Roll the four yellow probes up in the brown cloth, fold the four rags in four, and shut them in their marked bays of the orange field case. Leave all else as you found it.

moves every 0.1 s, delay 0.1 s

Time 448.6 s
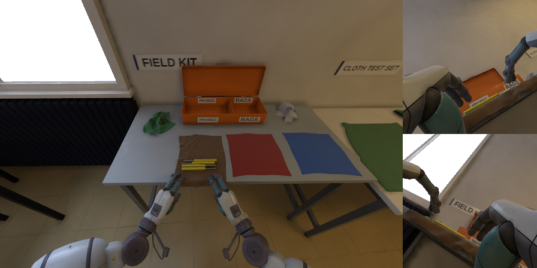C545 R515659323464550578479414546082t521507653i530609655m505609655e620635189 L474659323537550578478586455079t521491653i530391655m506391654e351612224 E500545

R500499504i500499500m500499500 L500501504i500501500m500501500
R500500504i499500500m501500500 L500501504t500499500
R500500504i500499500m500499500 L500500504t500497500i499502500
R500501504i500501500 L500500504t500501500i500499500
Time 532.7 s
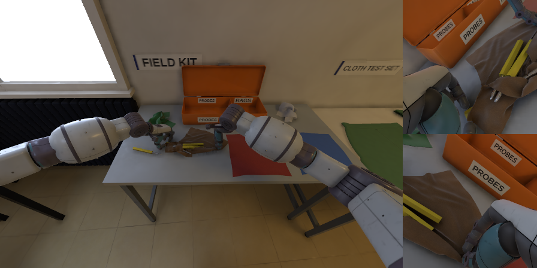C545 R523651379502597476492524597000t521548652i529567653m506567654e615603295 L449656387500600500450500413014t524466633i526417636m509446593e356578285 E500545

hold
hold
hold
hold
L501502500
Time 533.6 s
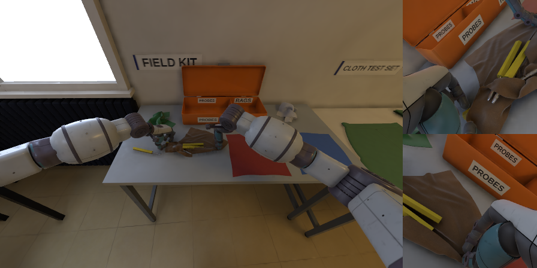C545 R523651379502597476492524597000t521548652i529567653m506567654e615603295 L450657387500600500450500413013t524466633i526418635m509446593e356578285 E500545

hold
hold
hold
hold
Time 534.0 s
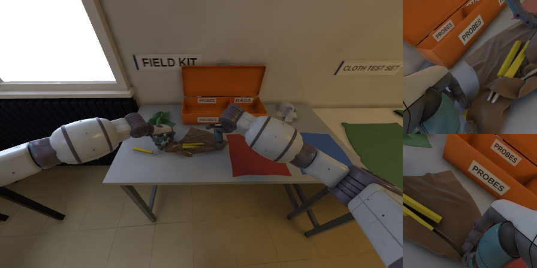C545 R523651379502597476492524597000t521548652i529567653m506567654e615603295 L450657386500600500450500413013t524465633i526418636m509446593e356578285 E500545

Lt500499500i501502500
Lt500496500i501505500
Li501505500
Lt500497500i500505500
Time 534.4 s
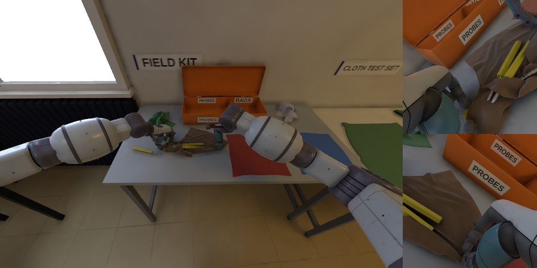C545 R523651379502597476492524597000t521548652i529567653m506567654e615603295 L450657386500600500450500413011t524464633i526420636m509446593e356578285 E500545

Lt500498500i500505500
Lt500498500i501505500
Lt500497500i501505500
Lt500496500i500500499
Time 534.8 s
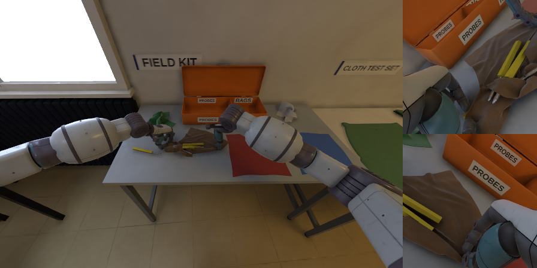C545 R523651379502597476492524597000t521548652i529567653m506567654e615603295 L450657386500600500450500413004t524461633i527426636m509446593e356578285 E500545

Lt500495499
Lt500499499i500503499
Lt500498498i501506498m500500497
Lt500497498i501507498m500501496
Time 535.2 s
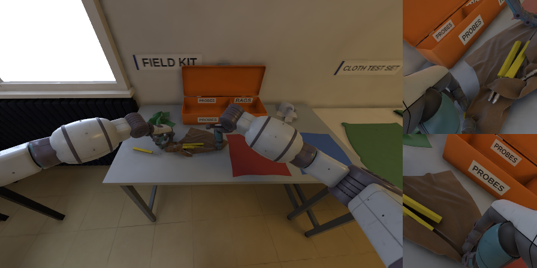C545 R523651379502597476492524597000t521548652i529567653m506567654e615603295 L450656386500600500450500413003t524460634i527426636m509446593e356578285 E500545

Lm500500496
L500501501m500500496
Li501505498m500500496
Lm500500496
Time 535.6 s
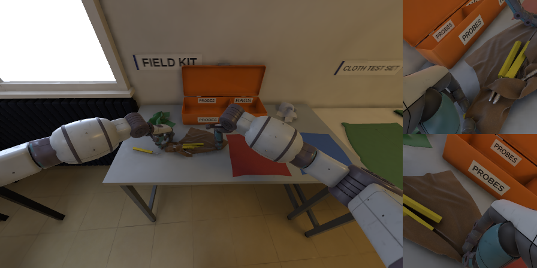C545 R523651379502597476492524597000t521548652i529567653m506567654e615603295 L450656387500600500450500413003t524460633i527428635m509446587e356578285 E500545

Lm500500496
L499502500m500500496
Lm500500496
Lm500499497
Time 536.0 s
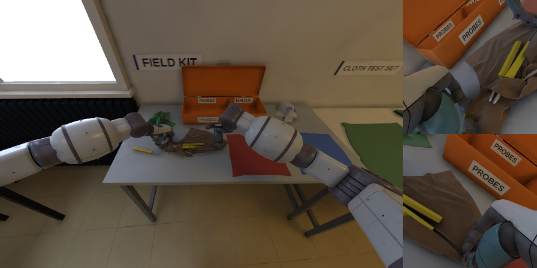C545 R523651379502597476492524597000t521548652i529567653m506567654e615603295 L450656386500600500450500413003t524460633i527428635m509446583e356578285 E500545

L500501501m500499498
Lm500498498
Lm500499499
hold
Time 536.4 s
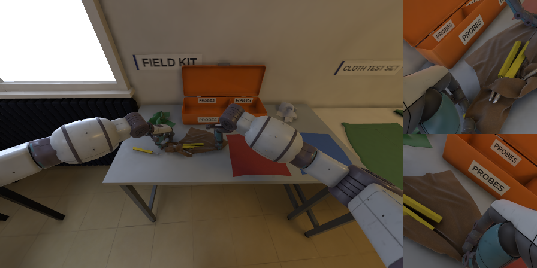C545 R523651379502597476492524597000t521548652i529567653m506567654e615603295 L450656387500600500450500413003t524460633i527428635m509445579e356578285 E500545

hold
hold
hold
hold
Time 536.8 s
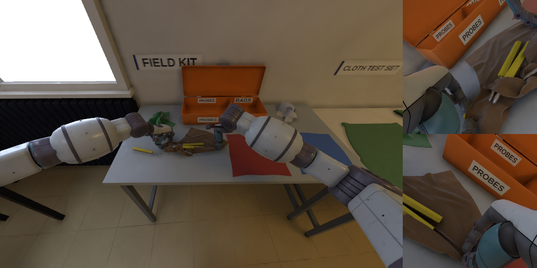C545 R523651379502597476492524597000t521548652i529567653m506567654e615603295 L450656387500600500450500413004t524460633i527428635m509444579e356578285 E500545

hold
L499501501
L497501501
L496500502
L495500503
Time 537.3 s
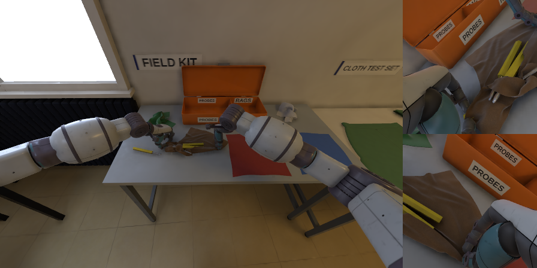C545 R523651379502597476492524597000t521548652i529567653m506567654e615603295 L449656387500600500450500413004t524460633i527428635m509444579e356578285 E500545

L494500503501499500500
L494500503
L494501502500499500500
L494501502
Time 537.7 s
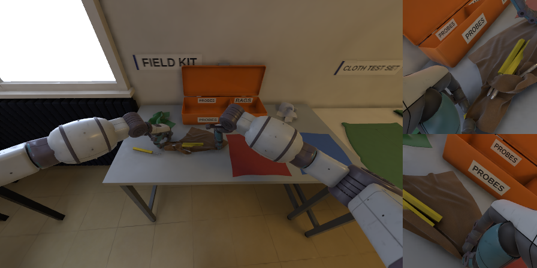C545 R523651379502597476492524597000t521548652i529567653m506567654e615603295 L447656388500600501451501413004t524460633i527428635m509444579e355578284 E500545

L494501502500499500500t500495498
L494501503500499500500
L494501503500499500500
L501501500500500500500
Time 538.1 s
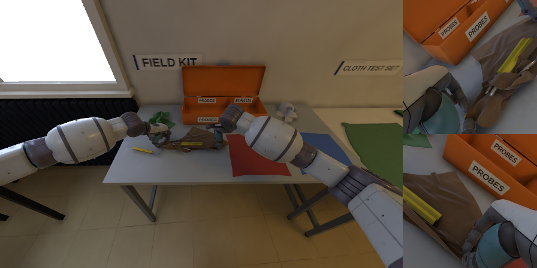C545 R523651379502597476492524597000t521548653i530567653m506567654e615603295 L445656388500600501452501412003t525460633i527428635m509444579e355578284 E500545

hold
hold
hold
hold
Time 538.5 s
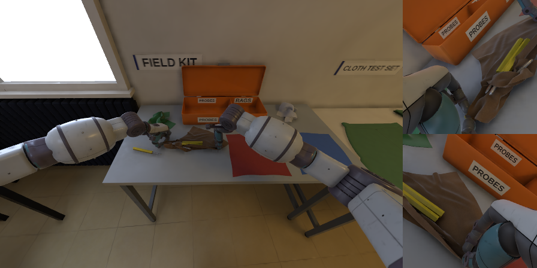C545 R523651379502597476492524597000t521548653i530567653m506567654e615603295 L445656388500600501452501412003t524460633i527429635m509444579e355578283 E500545

hold
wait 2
L501501500
L502501500
L503501500
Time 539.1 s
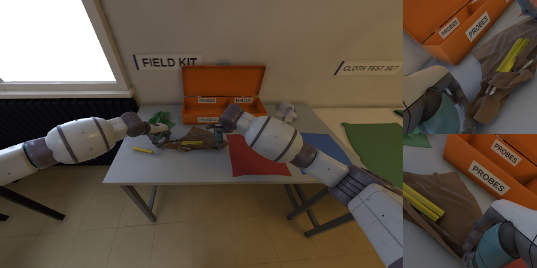C545 R523651379502597476492524597000t521548653i530567653m506567654e615603295 L445656388500600501452501412003t524460633i527429635m509444579e355578283 E500545

L504501500
L504500499
L503500499
L502500500
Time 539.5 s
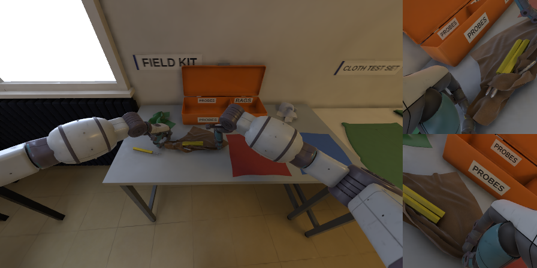C545 R523651379502597476492524597000t521548653i530567653m506567654e615603295 L447656388500600501452501412003t524459633i527429635m509444579e355578284 E500545

hold
hold
hold
R500497500
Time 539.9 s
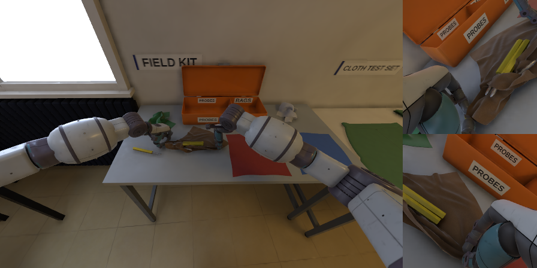C545 R523651379502597476492524597000t521548653i530567653m506567654e615603295 L447656388500600501452501412003t524459633i527429635m509444579e355578284 E500545

R500494500
R498487501501500500500t500496501i500505501m500504501
R494482501502500501500t500497501i500502501
R484479503504500502500t500494500i500505500m500507500
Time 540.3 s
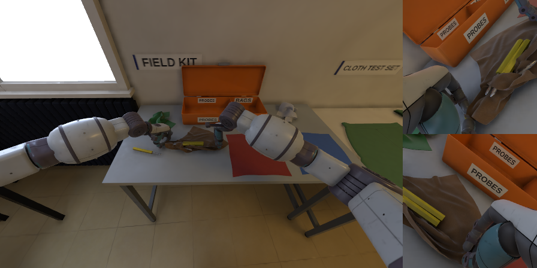C545 R522647379502597477492523597004t521546653i530571654m506570655e615603295 L447656388500600501452501412002t524459633i527429635m509444579e355578284 E500545

R476482505505500504500t500498500i500501500m500502500
R470488507506500505500t500496500i500503500m500504500
R469492508507501505500t500498500m500501500
R471495506507501504500t500495500i500505500m500505500e486505506
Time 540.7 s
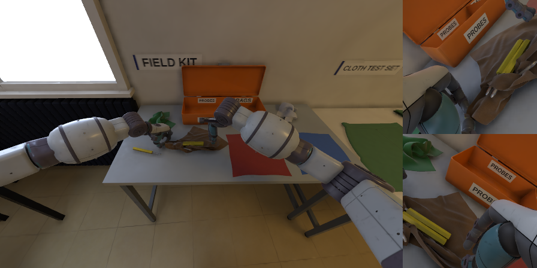C545 R512641381496599484491516598012t521542653i530574655m506575655e612603298 L447656388500600501452501412002t524459633i527429635m509444579e355578284 E500545

R475496506506501504500t500499500i500501500m500501500
R482497504504500503500t500496500i500503500m500504500
R488499502503500502500t501494500i500506500m500506500
R494499501t501490500i500509500m500509500
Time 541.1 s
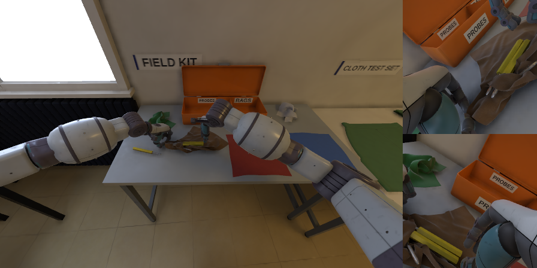C545 R503639384491599491491508599019t521538653i530578655m506578655e606605300 L447656388500600501452501412002t524459633i527429635m509444579e355578284 E500545

R498500500501500501500t500489500i500511500m500510500
R500500500t500489500i500511500m500510500
Ri500507500
hold
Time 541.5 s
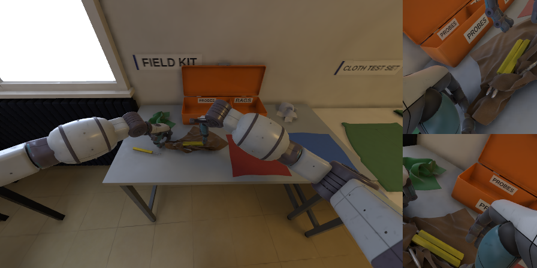C545 R502639384490599492491507599046t521525653i530591655m506591655e606606300 L447656388500600501452501412002t524459633i527429635m509444579e355578284 E500545

Rt500497501i500503501m500500499
Rt500490502i498512502m500485491
Rt500478501i495525501m501470473
Rt500472499i493526499m502466451
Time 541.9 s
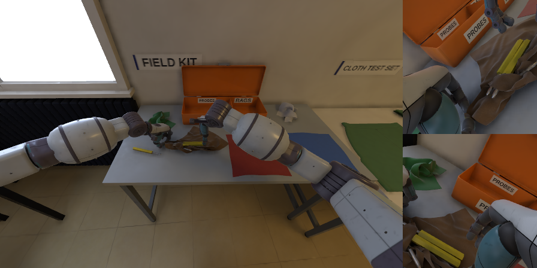C545 R502639384490599492491507599055t521516655i528602656m506582648e606606299 L447656388500600501452501412002t524459633i527429635m509444579e355578284 E500545

Rt500475497i494522496m503479455
Rt500485497m501493475
Rt500493498m501497491
Rm500500494
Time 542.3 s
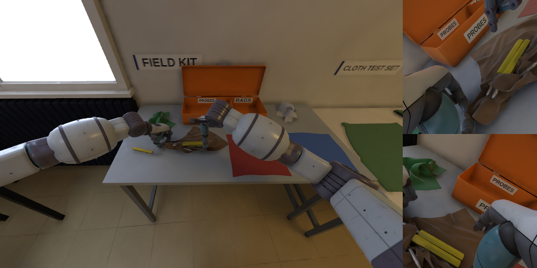C545 R502639384490599492491507599082t521488652i522627653m508554599e606606300 L447656388500600501452501412002t524459633i527429635m509444579e355578284 E500545

hold
Rt500502501i500499500
R499501501t500501501i500501500
Rt500503501i500499500
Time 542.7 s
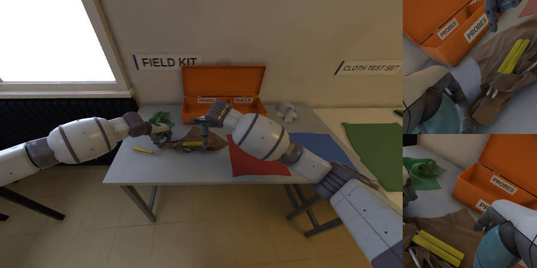C545 R502639384490599492491507599081t521487652i522625654m508554593e606606300 L447656388500600501452501412002t524459633i527429635m509444579e355578284 E500545

R498501501i500502499
R497502501t500504501i499499500
R496503501501499500500
R495503501i500502499
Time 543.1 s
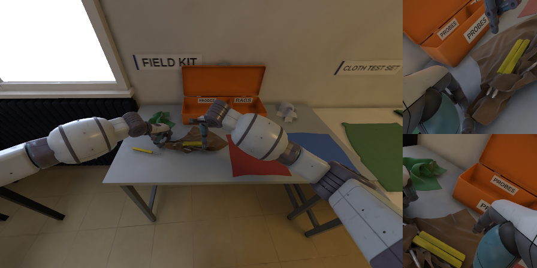C545 R501639384490599492491507599076t521491653i521621655m508554593e605606300 L447656388500600501452501412002t524459633i527429635m509444579e355578284 E500545

R495503501t500504500i500501499
R495503501t500504501i500501500m500500499
R495504501501499500500t500499500i500506499
R494504501t500502499i500503498
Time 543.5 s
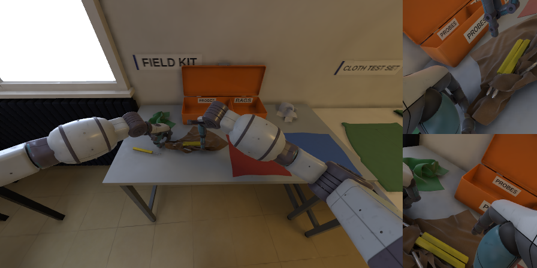C545 R499641385491599493490506599071t521495654i521618656m508554593e604607300 L447656388500600501452501412002t524459633i527429635m509444579e355578284 E500545

R494503501t500503499i500499499
R494503501501500500500t500504500i500496500
R495503501t500505500i500495500
R495503501501499500500t500505500i500495500
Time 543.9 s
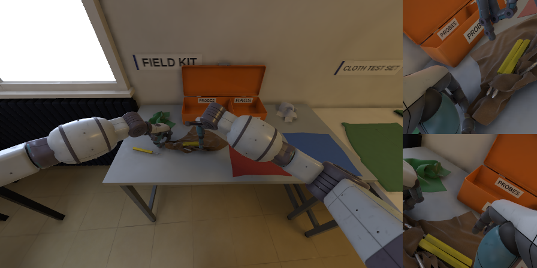C545 R496642385491599494489505599068t521498653i521618655m508554593e602608300 L447656388500600501452501412002t524459633i527429635m509444579e355578284 E500545

R495502502t500504500i500496500
R495503501t500505500i500496500
R495504501501500501500t500505500i500496500
R495504501t500505500i500495500
